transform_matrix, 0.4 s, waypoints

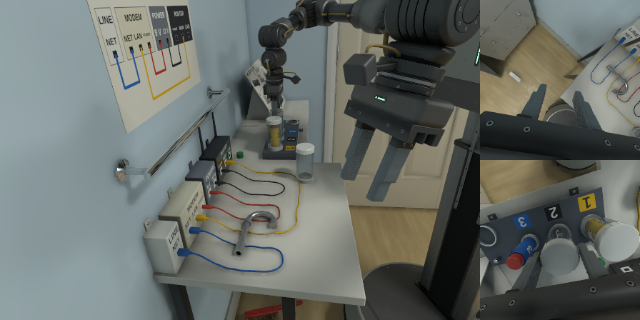R 394 -493 149, 0 0 -100, 44 90 0, 61. L 516 301 313, 32 3 -95, 9 -100 0, 46. Camera 718 599 528, -13 -88 -45, -98 19 -10
right matrix: -0.899 0.437 0.003 0.394 0.437 0.899 0.001 -0.493 -0.003 0.002 -1.000 0.149; gripper: 0.061
left matrix: 0.942 0.093 0.324 0.516 0.089 -0.996 0.028 0.301 0.325 0.002 -0.946 0.313; gripper: 0.046

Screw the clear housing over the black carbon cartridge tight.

right matrix: -0.931 0.366 0.004 0.394 0.366 0.931 -0.005 -0.493 -0.006 -0.003 -1.000 0.150; gripper: 0.069
left matrix: 0.942 0.094 0.324 0.516 0.090 -0.996 0.028 0.301 0.325 0.003 -0.946 0.312
